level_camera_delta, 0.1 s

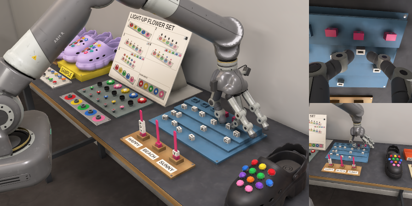R 188 617 1057, 2 100 -3, 60 -3 -80, 23, tips 0 -24 176, 30 124 157, 0 22 179, -30 124 157. Base. Camera 666, -3 45 89, 100 7 0

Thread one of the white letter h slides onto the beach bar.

R500509500500500500499t500500500i500500500m500500500r500500500 B500500500
